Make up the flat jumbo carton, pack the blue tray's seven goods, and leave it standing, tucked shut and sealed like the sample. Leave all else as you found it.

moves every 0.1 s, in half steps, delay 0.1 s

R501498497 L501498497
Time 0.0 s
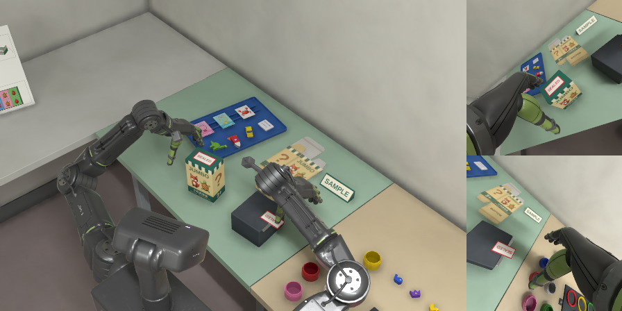C543 R539793519499600499573501568096t515488623i521606624m504606625r487607622l472604602e561765438 L463795576500600500428500431096t515512623i521394624m504394625r487393622l472396602e389794546

E490506
E466518
E437534
R498498496 L498496496 E419543
E423541
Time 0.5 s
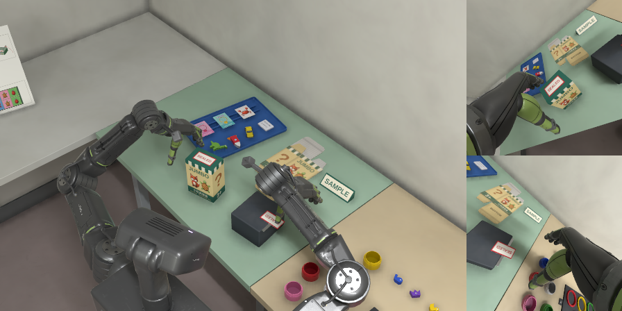C543 R539793519499600499573501568096t515488623i521606624m504606625r487607622l472604602e561765438 L463795576500600500428499430096t515512623i521394624m504394625r487393622l472396602e389794546

E448528
hold
hold
hold
hold
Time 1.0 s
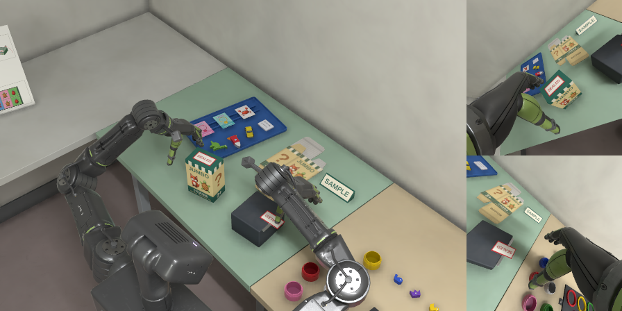C543 R539793519499600499573501568096t515488623i521606624m504606625r487607622l472604602e561765438 L463795576500600500428499431096t515512623i521394624m504394625r487393622l472396602e389794546

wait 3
R500490497e499492501 L500490497e500494500
R500478497e499480501 L500478497e500480500
R500464497e499466501 L501464499e499466499
R500456497e499458501 L500454497e500458500
R500446497e497452503 L501444496e506456503
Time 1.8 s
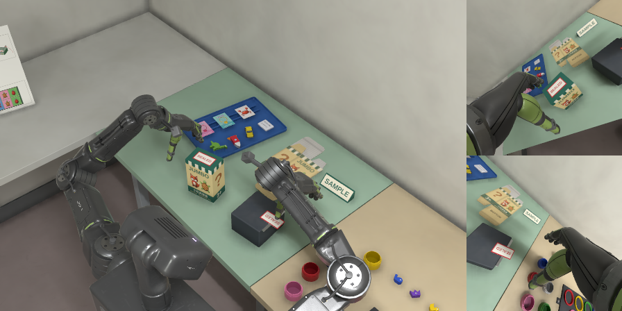C543 R539788519499600499573501568096t515488623i521606624m504606625r487607622l472604602e561761438 L463789576500600499428499430096t515512623i521394624m504394625r487393622l472396602e389790546

R500444497e496452502 L500444497e506454503
R500454497e499458501 L500452497e500458500
R500458497e499460501 L500456497e499460499
R500458497e499460501 L500460497e499460499
R500458497e499460501 L500460497e499462499
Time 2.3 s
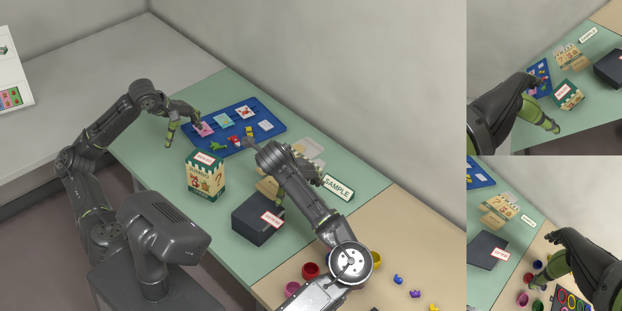C543 R539775519499600499573501568096t515488623i521606624m504606625r487607622l472604602e561748438 L463776576500600500428499430096t515512623i521394624m504394625r487393622l472396602e390778546

R500460497e500462500 L500458497e499462499
R500460497e500462500 L500458497e499462499
R501460496e500462500 L500458497e499462499
R501460496e500462500 L500460497e499462499
R500460497e500462503 L500460497e499462499
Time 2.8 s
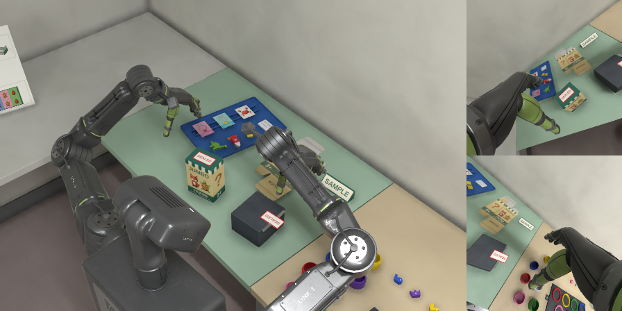C543 R539764519499600499573501568096t515488623i521606624m504606625r487607622l472604602e561738438 L463766576500600500428499431096t515512623i521394624m504394625r487393622l472396602e390767546

R500464497e500462503 L500464497e493460496
R498474496e501468501 L501472496e488462495
R498486496e501484501 L498484496
hold
R500498497
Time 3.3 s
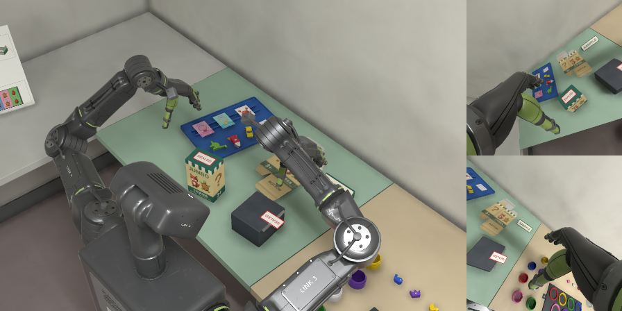C543 R539758519499600499573501568096t515488623i521606624m504606625r487607622l472604602e561729438 L463760576500600500428499430096t515512623i521394624m504394625r487393622l472396602e389758545

hold
hold
L501496496
B502503498
B505510495
B510520491
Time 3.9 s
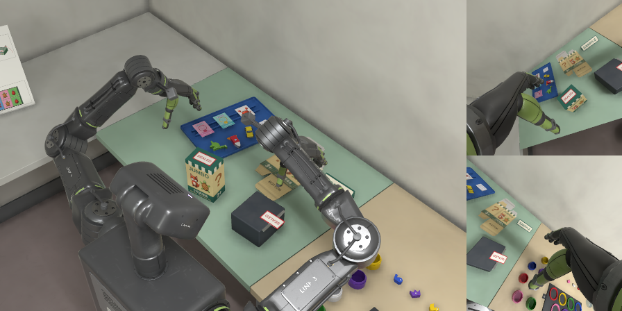C543 R539758519499600499573501568096t515488623i521606624m504606625r487607622l472604602e561730438 L463759576500600500428500431096t515512623i521394624m504394625r487393622l472396602e389758546

B514528487
B518536483
B522543480
R500498500 B525548477
L500498500 B527552475
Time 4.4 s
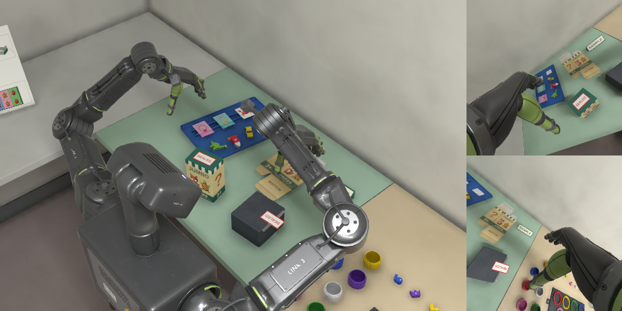C543 R539758532499600499577501564096t515488623i521606624m504606625r487607622l472604602e557730450 L466759592500600500424500434096t515512623i521394624m504394625r487393622l472396602e390758567

B529555474
B530557473
B531558472
B530557472
B529554474
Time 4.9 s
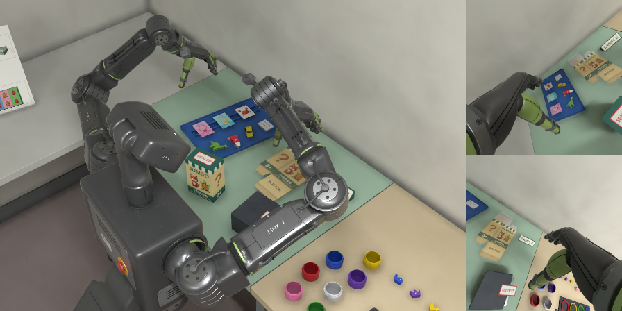C543 R541758556499600499583501556096t515488623i521606624m504606625r487607622l472604602e550730472 L474760624500600500418499442096t515512623i521394624m504394625r487393622l472396602e396758605

B527551476
B524547478
B521541480
B517533484
B513526488
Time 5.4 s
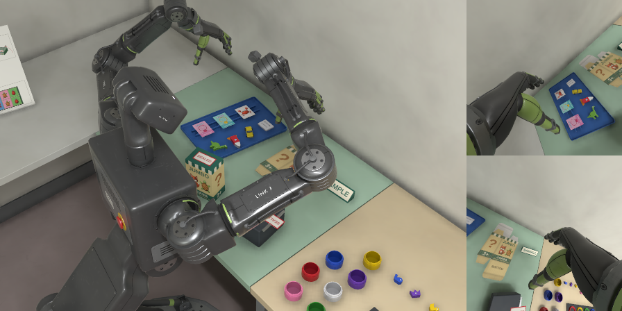C543 R544758577499600499587501549096t515488623i521606624m504606625r487607622l472604602e546730492 L484760651500600499413499450096t515512623i521394624m504394625r487393622l472396602e404758639

B509518491
B505509495
hold
hold
hold
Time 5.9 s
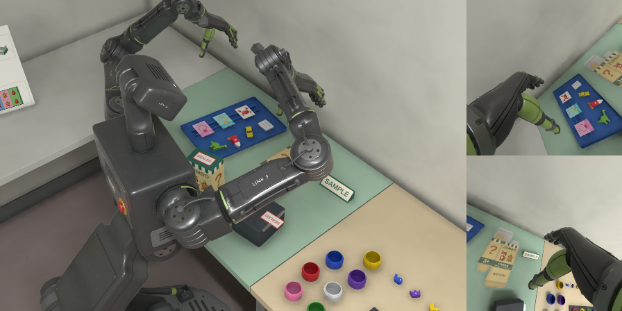C543 R546758583499600499589501546096t515488623i521606624m504606625r487607622l472604602e546729498 L487760658500600500412499452096t515512623i521394624m504394625r487393622l472396602e408758649

hold
hold
hold
hold
hold
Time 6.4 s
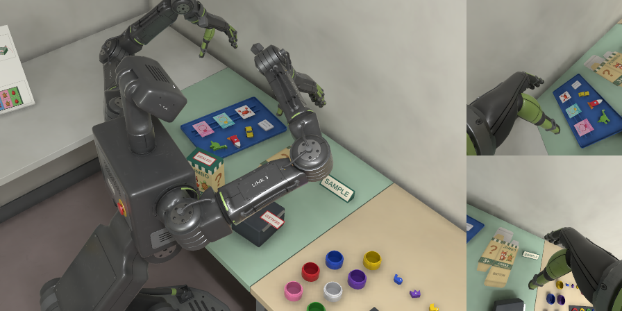C543 R546758583499600499589501546096t515488623i521606624m504606625r487607622l472604602e545729499 L487760658499600499412499452096t515512623i521394624m504394625r487393622l472396602e408758649

hold
R499498497 L499498497i499500500m500508500r500502501
Li497500500m500530494r500525500l501510505
Li495500500m501553474r501555484l504540505
Li495500500m502551453r502559458l507562483
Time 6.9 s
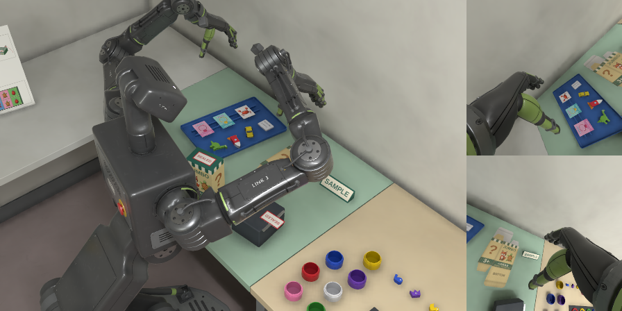C543 R546758583499600499589501546096t515488623i521606624m504606625r487607622l472604602e545729499 L487760658500600500412499452096t515512623i520394624m504405625r487400623l472398603e407758649

Lm502530457r502538446l506552457
Lm501509475r502513462l503524456
Ll500502475
Lr500500496l500499491
Ll500500496
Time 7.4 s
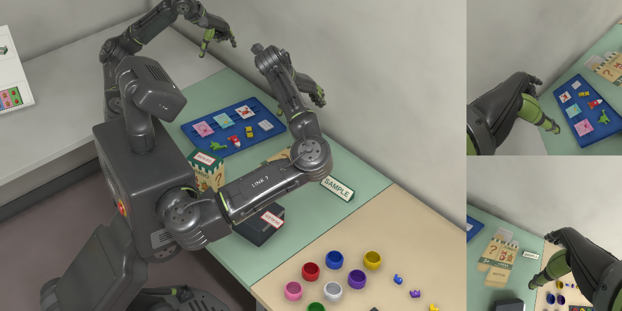C543 R546758583499600499589501546096t515488623i521606624m504606625r487607622l472604602e545730499 L487760658500600500412499452072t515512623i515395624m506456575r490460568l478461564e407758649

Ri499500500m500491500r500498500 Ll501500498
Ri497500500m500470494r500475500l501490505
Ri495500500m501447474r501445484l504460505 Ll500500499
Ri495500500m502449453r502441459l507438483
Rm502470457r502462446l506448457
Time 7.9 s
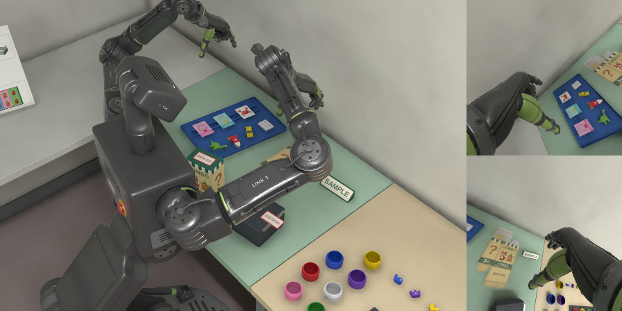C543 R546758583499600499589501546086t515488623i518605624m504573618r488578620l473590608e545730499 L487760658500600500412499452072t515512623i515395624m506456575r490460566l479461560e407758649

Rr501487462l503476456
Rr501499484l500498473
Rm500500498r501500496l500500493
Rl501500498
R499500497500498500500r500500499l501500498
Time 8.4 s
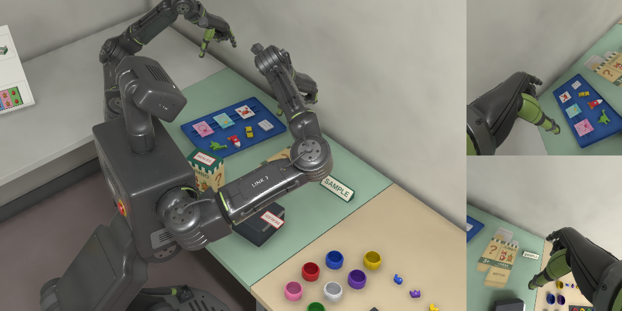C543 R546758583499600499589501546072t515488623i515605624m506544575r490540567l478538562e545729499 L487760658500600500412499452072t515512623i515395624m506456575r490460566l478461559e407758649

R499506502499492502500l501500498
R503518508499484502500l500500499
R507530513500474504500l500500499
R508540515500464504500
R510550521501456503500
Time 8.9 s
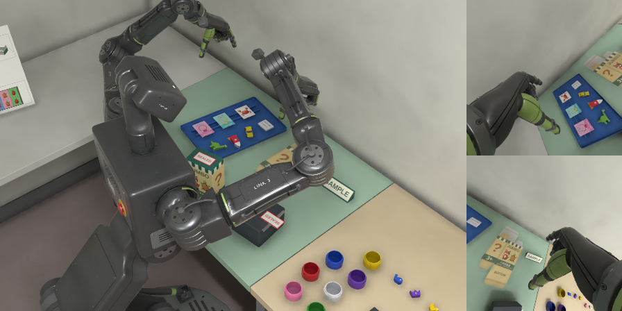C543 R547763586497600498581504559072t515488623i515605624m506544574r490540566l479539560e547733499 L487760658500600500412499452072t515512623i515395624m506456575r490460566l478461559e407758649

R510558523504450500500
R512564524507446499500
R512568524511442497500
R515570523514442489500
R516572522519444485500
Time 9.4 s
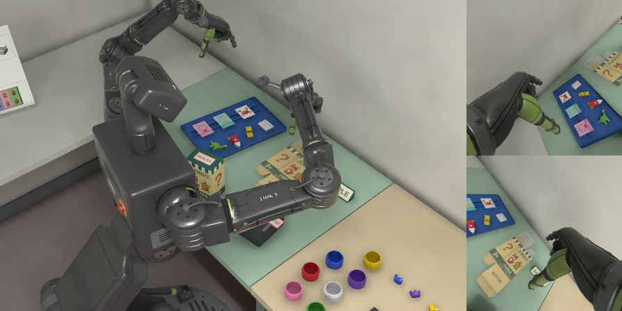C543 R550781593499600502543499590072t515488623i515605624m506544574r490540566l479539559e551748495 L487760658500600500412499452072t515512623i515395624m506456575r490460566l478461559e407758649

R518572518523448482500
R518568514524452479500
R518564509524458474500
R517560506525464473500
R519554503524470472500
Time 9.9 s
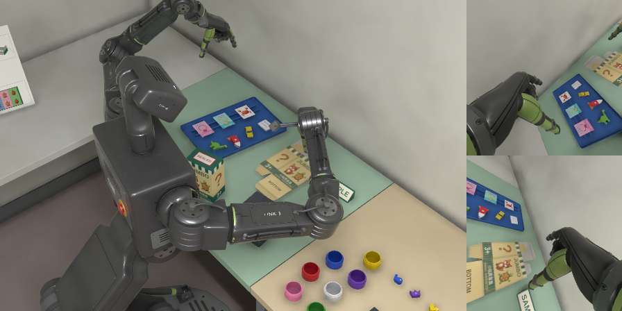C543 R555798598510597522501478597072t515488623i515605624m506544574r490540566l479539559e553767488 L487760658500600500412499452072t515512623i515395624m506456575r490460566l478461559e407758649

R516548499523476473500
R513540497520482474500e490548479
R511530497515488479500e490540484
R509520496513492484500e492528489
R505512496507494490500
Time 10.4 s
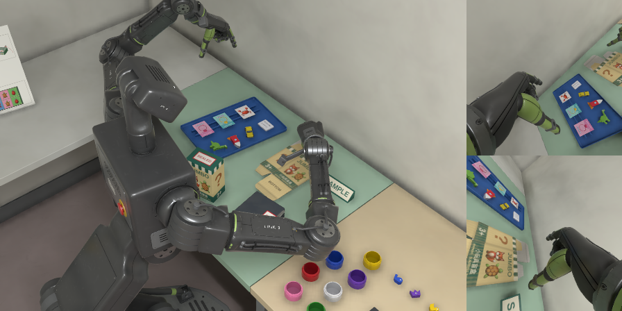C543 R560811600526586544473462589072t515488623i515605624m506544574r490540566l479539559e551780482 L487760658500600500412499452072t515512623i515395624m506456575r490460566l478461559e407758649

R502506496503498495500
hold
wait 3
R497496496
R497494496
R498494495
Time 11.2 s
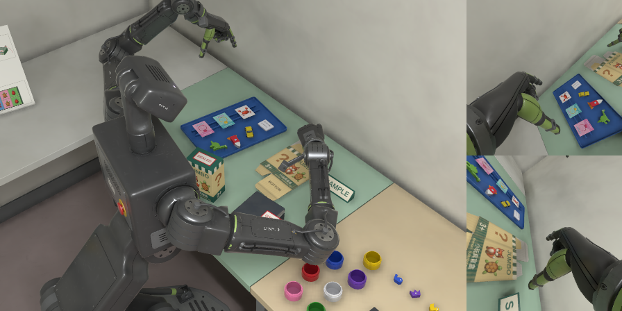C543 R561813600529584547470461587072t515488623i515605624m506544574r490540566l479539559e550782480 L487760658500600500412499452072t515512623i515395624m506456575r490460566l478461559e407758649

hold
R499498497
hold
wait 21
Rt500511501i500484500 L513504493500504500500t500489502i500517502
R501498498i500483498 L529514488500510500500
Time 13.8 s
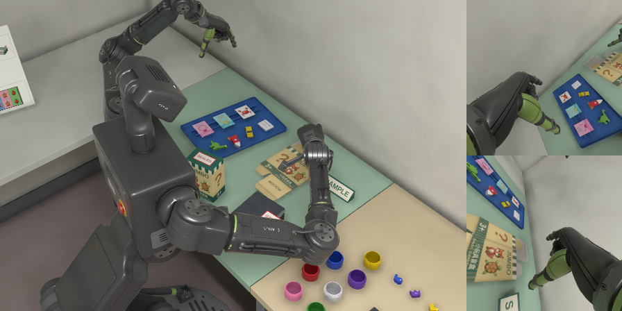C543 R561812599529584547470461587071t515488623i515605624m506544574r490540566l479539559e550782480 L488760658500600500412500452072t515512623i515395624m506456575r490460566l478461559e407758649

R503498499t500513501i500485495 L550530481500518500500t500487501i500515501
R504498500t500510496i501487484 L569540475500524500500t500490500i500510500
R504498500t500511490i500495492 L582546472500530500500t500491500i500509500
R504498500t501512483i500497492 L585550470501532498500t500490500i500504500
R504496502t501510492i500498499 L586550468501530498500t500499500i500500499
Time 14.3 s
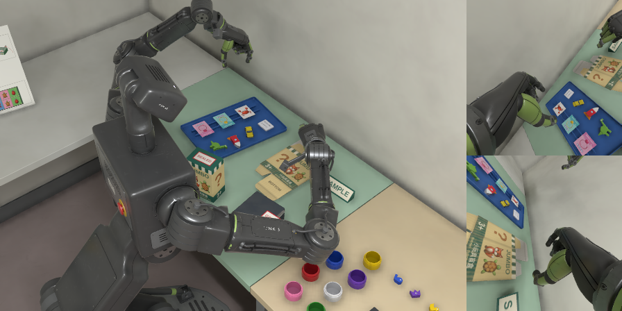C543 R562812600529584547470462587038t515509618i516581612m506544574r490540566l479539559e550782481 L505770653499600499404499472042t515494625i515418626m506456575r490460566l478461559e418762650

R502496501t500511502i502487493m500500498r500500498l500501498 L585550470501530498500t500491500i501510499m500500498r500500499l501500499
R503496499t499500499i500499497m500499500r499500500l500501500 L585550470501530498500t500499499i500502500m500500499l501500500
R504498500t499501497i500499500m500500499r499500500 L585550470501532498500
R504498500t500496493i499506501m500500501r500500501l500500501 L587550471501532498500t500498499i500501500
R504498500t500498496 L585552470501530498500t500498500i500498500m500500501
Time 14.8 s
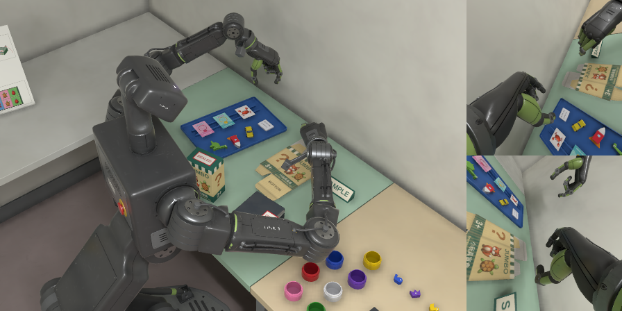C543 R563812601529584547470461587028t515517611i516576609m506543574r489540566l479540559e550782482 L528784646499600499400499501035t515489624i515421625m506456574r490460566l479461559e437770648

R504502500 L580552471501528498500
R503506499 L572552474501526498500
R500516500 L561556477501522498500
R500524500 L549562480501518498500
R501530498 L542564483501514498500
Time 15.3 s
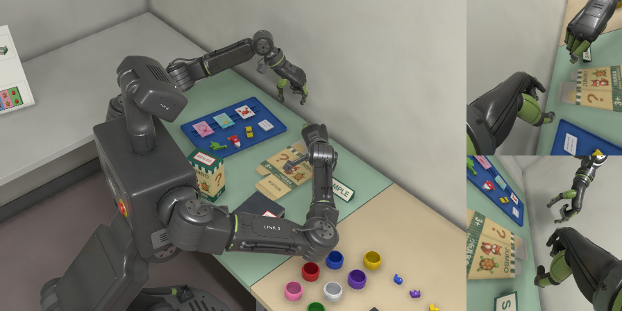C543 R564815601529584547470461587031t516515608i516579608m506544574r490540566l478539559e550783482 L548800640500600499403500525033t515486624i515420625m506456574r490460566l479461559e455776642

R501532498502500501500 L539564486500514500500
R500532500 L539564486502514501500
R500532500 L540564484501514498500
R500530500 L537560485501512498500
R501528498 L531556487501512498500
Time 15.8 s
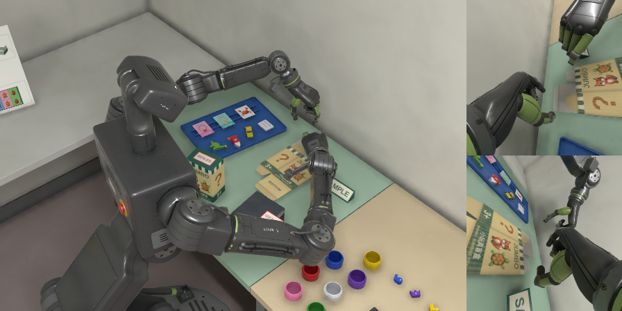C543 R565824602528584547470461587031t516515608i516579608m506544574r490540566l478539559e548787483 L559818637500600499407500538033t515486624i515420625m506456574r490460566l479461559e465781634

R501520498 L526542489501510498500
R501512498 L515526492
L506510496500502500500
hold
hold
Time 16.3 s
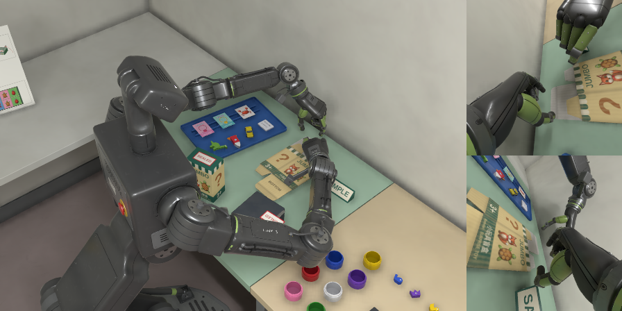C543 R565829602528584547470461587031t516515608i516579608m506544574r490540566l478539559e547790484 L565827636500600499410500544033t515486624i515420625m506456574r490460566l479461559e473783628

hold
hold
hold
L497496496
L496494495
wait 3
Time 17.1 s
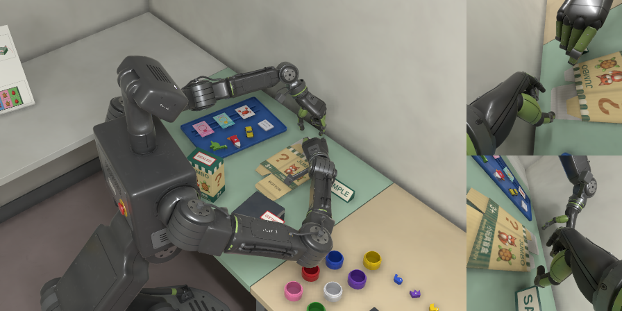C543 R565829602528584547470461587031t516515608i516579608m506544574r490540566l478539559e547790484 L564827635500600499410500543033t515486624i515420625m506456574r490460566l479461559e473783628

L498510495501498498500
L498534490503496499500
L497548489
L499548493500498500500
L499540497
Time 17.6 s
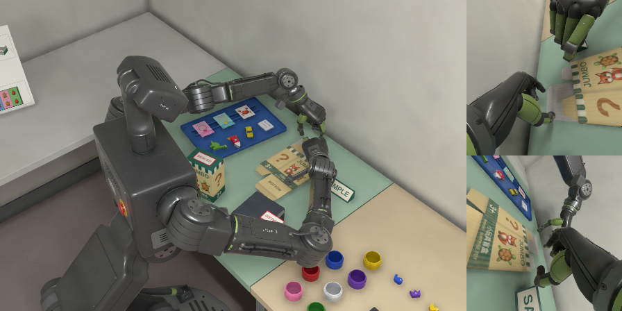C543 R565829602528584547470461587031t516515608i516579608m506544574r490540566l478539559e547790484 L564833634500600500409500542033t515486624i515420625m506456574r490460566l479461559e472786627

L499528497
L497520496
L496518498
L496522498
L496524500
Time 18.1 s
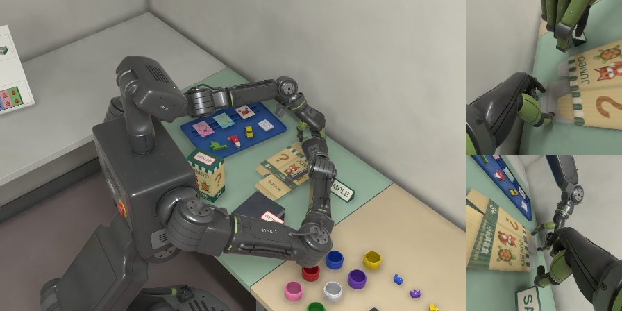C543 R565829602528584547470461587031t516515608i516579608m506544574r490540566l478539559e547790484 L565839634500600500409500541034t515487624i515421625m506456574r490460566l479461559e473788625

L496526500
L494528499t500497500
Li499498500
hold
Lt500496501i499497501
Lt500495501
hold
R498506499499504502500 L493530501t500494500i500496500
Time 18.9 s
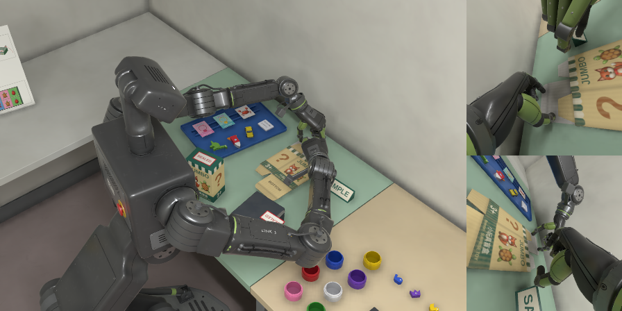C543 R565829601528584547470461587031t516515608i516579608m506544574r490540566l478539559e547790484 L565839634500600500409500541034t515488624i515422626m506456574r490460566l479461559e473788625

R498516495501510507500
R496526491501516512500 Li500496500
R497528489500518513500 Lt500494500i500496500
R497530492500516509500
R499530497500508504500
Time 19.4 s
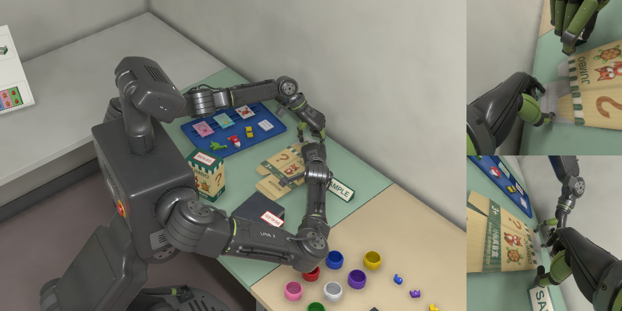C543 R564834600527586544482459590031t516515608i516579608m506544574r490540566l478539559e545794482 L565839634500600500409500541034t515487624i515421625m506456574r490460566l479461559e473788625

R499528502
R501520503 Lt500494500i499496500
R499512502
R498504504
R497502505
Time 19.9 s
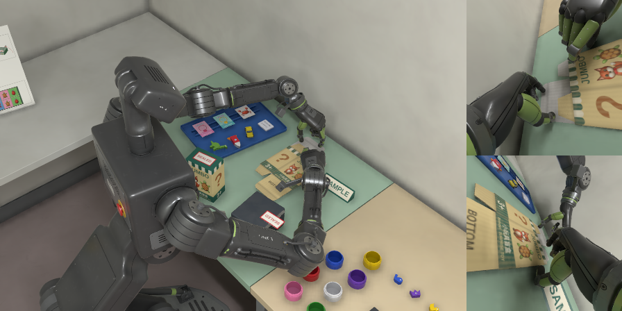C543 R563840599527586543486459590031t516515608i516579608m506544574r490540566l478539559e543798483 L565839634500600501409500541034t515487624i515420625m506456574r490460566l479461559e473788625

R497502505
R497502505 Lt500493500
R496502507
R496504507
R496504507 Li500496501
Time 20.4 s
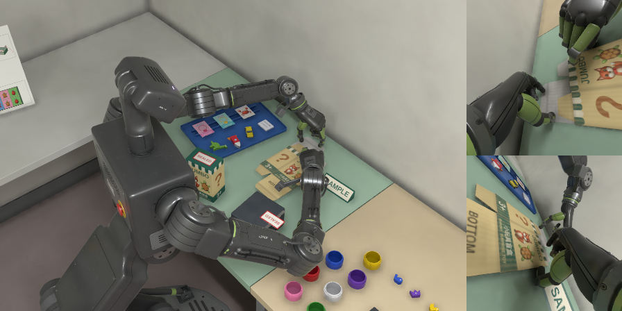C543 R563840600527586543486459590032t515514608i516579608m506544574r490540566l478539559e542798484 L565839634500600501409500541034t515487624i515420625m506456574r490460566l479461559e473788625

R496502507t502501500
hold
hold
R496498512502500501500t503502500 Lt501492500
R494494515504500502500 Li500495500
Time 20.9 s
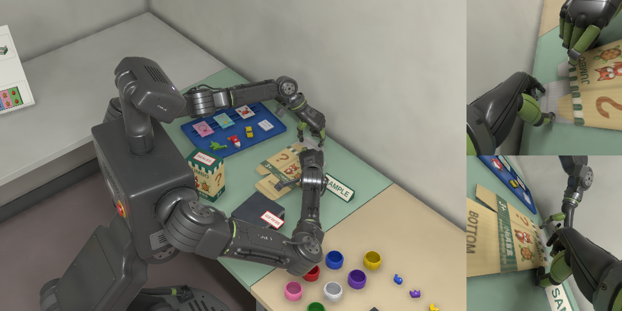C543 R562840600527586543486459590032t514514608i516579608m506544574r490540566l478539559e542798484 L565839634500600501409500541034t515487624i515421626m506456574r490460566l479461559e473788625

R494490517504500500500
R494488517506498501500 Lt503492500
R492484516509498500500t500504499
R494480512509498500500t499505498 Lt505493500
R493482510509498500500 Lt506496500
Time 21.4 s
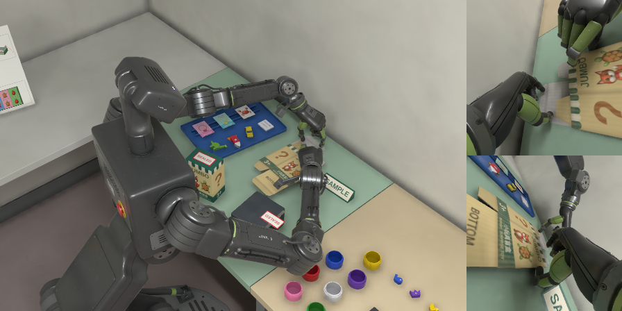C543 R561838602526585545486457589033t518513609i516579608m506544574r490540566l478539559e542799485 L565839634501600501409500541032t511484624i515418626m506456574r490460566l479461559e473788625

R495482509507498499500 Lt504499500i500502500
R492482512507498499500t499503499 Lt504496500i501508500m500500498r500500498l500499499
R491478513509496500500 Lt504492499i501512499m500500497r500500497l501500497
R487476516511496501500t500503499 L492530498m500500497
R486478518511498501500 Lt504493499m500500497r500500497l501500497
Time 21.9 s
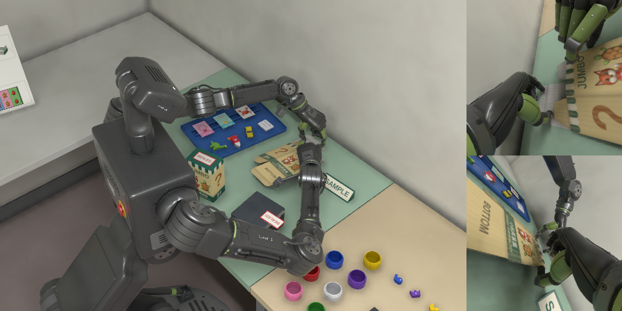C543 R560834603526582551485452586031t515515607i516579608m506544574r490540566l478539559e542798484 L565839634501600501409500541031t512482624i515416625m506456573r490460565l479461559e473788625

R493496510 Lt504496500i501506500m500500497r500500497
R504514500504498500500 L492530498t504498500i501503500m500500497l500500498
R511526492 Lt504500501i501502500m500500497r500499498l500499498
R512528490504498500500t500500501 L492532498t504501501i501501500l500499499
R506528492506498501500t500499501e526450502 Li500500501m501500500r500499500l500499501
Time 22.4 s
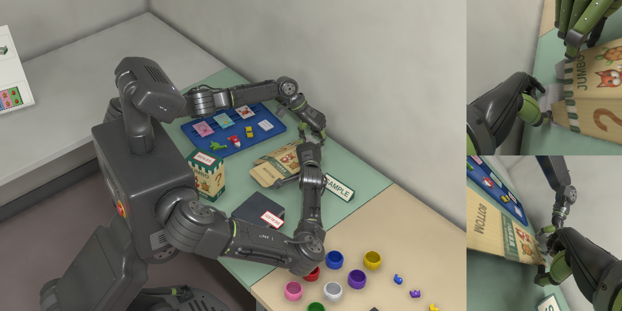C543 R560833603524579556483447583029t516517606i516579608m506544574r490540566l478539559e543796483 L565839634501600501409501541028t511482623i515422625m506456568r490460560l479460554e474788624

R512526490506500501500e531432509 Lt503501501i500499500m500500502r500499502l500500502
R513518489t500499501e523444512 Lt503502501m500500503r500500502
R509510491504500500500e512464506 Li500498500r500500502l500501502
Re505482503 Lm500500502r500500502
Rt499498500 Li500498501m500500502r500500502l501501502
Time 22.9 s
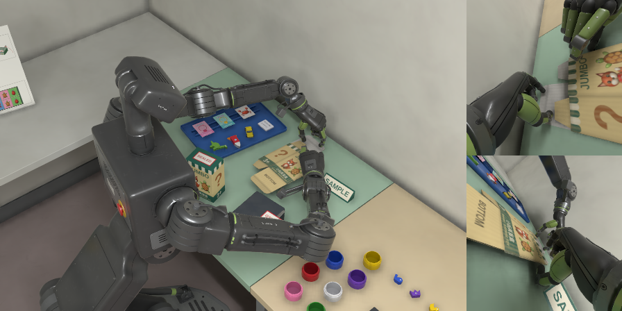C543 R562837601524576560482442580029t516517608i516579608m506544574r490540566l478539559e549784484 L565839634501600501409500541029t512482623i515422625m506456570r490459562l478460556e474788624

Rt499497500
Rt499496500
R497506501e496510498 Lm500500501r500500501
R489504512497500501500t500496500e480552492 Lt503503501
R493504510494504499500t500496500e461592484
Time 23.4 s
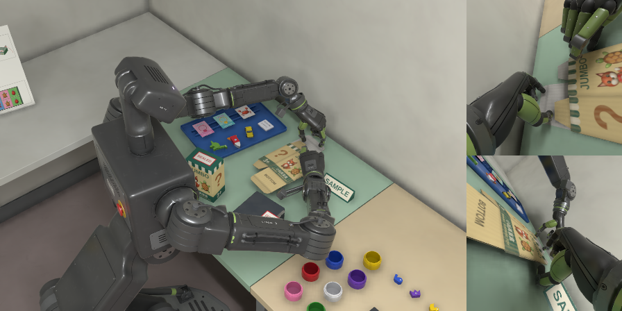C543 R562837601524576560482442580030t515516608i516579608m506544574r490540566l478539559e549783484 L565839634501600501409501541028t512482623i515422625m506456572r490459564l479461558e474788625

R500502504492508498500t501498500e453594487
R501502503491508500500e456574498
R503502504491508500500t502500500e462558508
R501502507491508500500
R500502509491508500500t501501500
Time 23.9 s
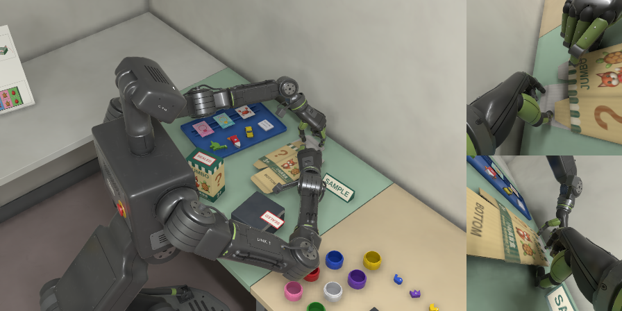C543 R561839603526581553487449585033t515513608i516579608m506544574r490540566l478539559e539803483 L565839634501600501409501541029t512483623i515422625m506456572r490459564l479461558e474788625

R498506513485510499500
R496508516479510501500t500501500
R491504518486506502500t500502500
R492498516
R492490512504498500500
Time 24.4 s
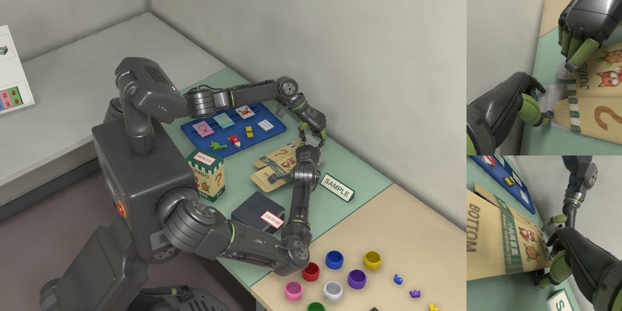C543 R560840605529587539494461592032t516514608i516579608m506544574r490540566l478539559e535807490 L565839634501600501409501541029t512483623i515422625m506456572r490459564l479461558e474788625

R492478507512496499500
R493474505514496498500
R493474505517494498500
R491474509516494499500
R487474511514496498500
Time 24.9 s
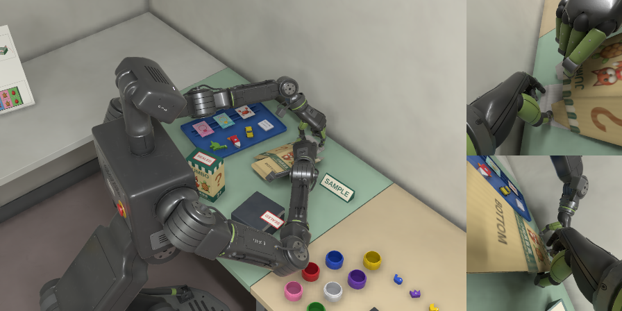C543 R558836608529583547491454588031t516515608i516579608m506544574r490540566l478539559e535808489 L565839634501600501409501541029t512483623i515422625m506456572r490459564l479461558e474788625

R486474515512496499500t500501499
R485476517509496500500
R485476520509498500500
R482478522509498500500t501501499
R479482527
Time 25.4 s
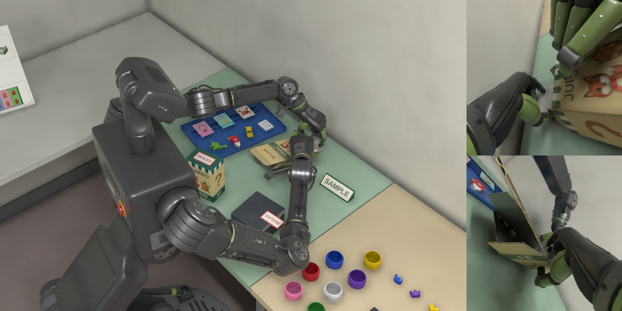C543 R555829612527577558487443581031t515515608i516579608m506544574r490540566l478539559e534808490 L566839634501600500409501541029t512483623i515423625m506456572r490459564l479461558e474788625

R477488531498502499500t502501499
R475496535491504500500
R476502537487504503500t503502499
R483510534483506502500
R489516530474508502500
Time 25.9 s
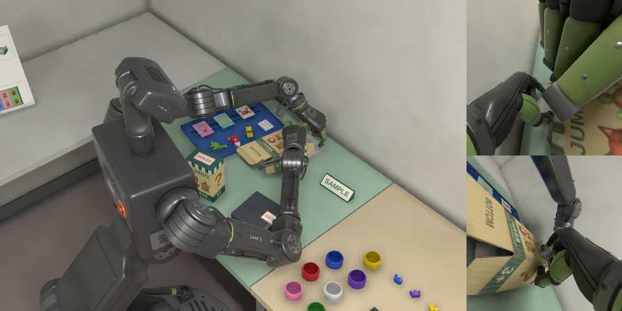C543 R549827619528578555488446583031t516515607i516579608m506544574r490540566l478539559e530809498 L565839634501600500409501541029t511483623i515423625m506456572r490459564l479461558e474788625

R491526531448516505500e491456583
R492536534429522506500e501410611
R493530526445518503500t501499500e502414589
R495526513470510501500e496452547
Re496486516
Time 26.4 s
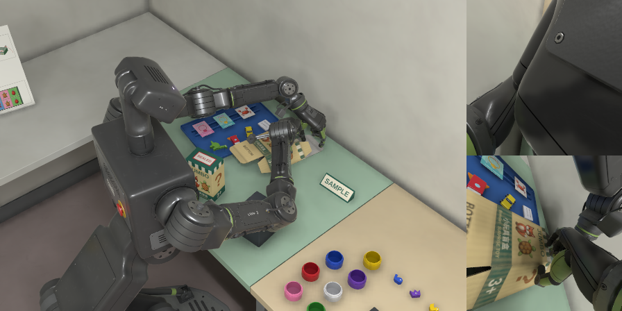C543 R546833626530594514501485599030t515516607i516579608m506544574r490540566l478539559e528795519 L565839634501600501409501541031t511484623i515421625m506456572r490459564l479461558e474788624

hold
R503506495504500500500i500501501
R507498486513496500500e526508462
R513482471544486498500i500501501e543532407
R517466455573476495500t500499500
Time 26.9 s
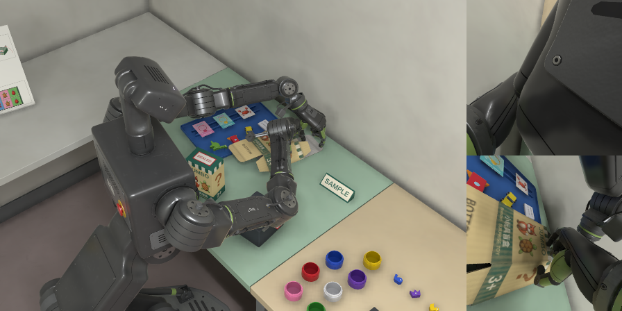C543 R546833625530594515501484599031t517515607i516579608m506544574r490540566l478539559e530793518 L565839634501600500409501541031t511484623i515421625m506456572r490459564l479461558e474788624

R519470445563480496500t500499501
R525480448534490499500t499499501i500499500
R522484466504498500500t499500500
R520486479484504501500
R514472489474508502500
